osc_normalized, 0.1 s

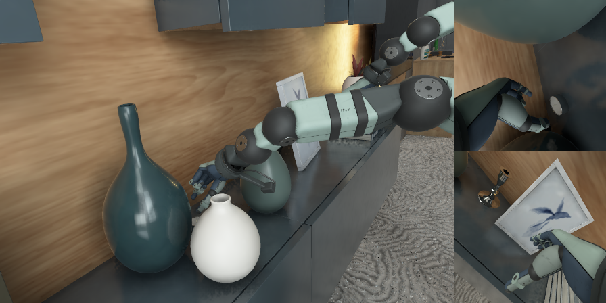R 559 -41 151, 0 0 -100, 100 0 0, 81, tips 13 -10 103, 18 89 104, 3 90 105, -11 90 102. L 743 439 60, 39 54 -75, -81 58 -1, 36, tips 13 -6 105, 13 -72 105, 5 -37 62, -8 -34 56. Camera 286 872 388, 60 -73 -33, -79 -61 -9

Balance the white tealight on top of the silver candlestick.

[0.000, 0.000, 0.000, 0.000, 0.000, 0.000, -1.00, 0.000, 0.000, 0.000, 0.000, 0.000, 0.000, 0.000, 0.000, 0.000, 0.000, 0.000, 0.000, -0.005, 0.008, -0.027, 0.006, 0.002, 0.000, 0.11, 0.000, 0.000, 0.000, 0.000, 0.000, 0.000, 0.000, 0.000, 0.000, 0.000, 0.000, 0.000]
